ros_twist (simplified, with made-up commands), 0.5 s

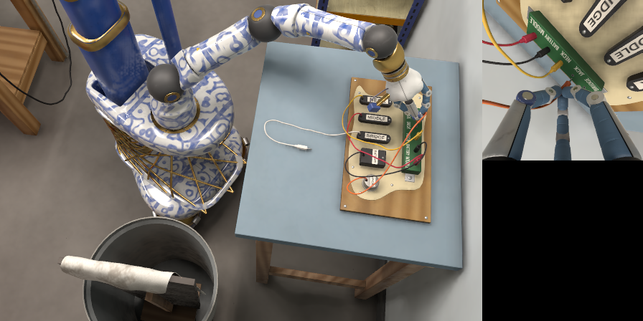R 694 276 95, 62 8 -78, -51 80 -32, 3, tips 0 -10 146, 6 4 145, -9 5 146. Base. Camera 707 -436 1163, -26 29 -92, 80 60 -3

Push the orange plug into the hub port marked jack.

twist: {linear: {x: 0.003, y: -0.001, z: -0.012}, angular: {x: -0.03, y: -0.05, z: 0.01}}
gripper: {position: 0.000}
thumb: {thumb_x: 0.000, thumb_y: 0.000, thumb_z: 0.000}
index: {index_x: 0.000, index_y: 0.000, index_z: 0.000}
middle: {middle_x: 0.000, middle_y: 0.000, middle_z: 0.000}
cmd_vel: {linear: {x: 0.000, y: 0.000}, angular: {z: 0.000}}
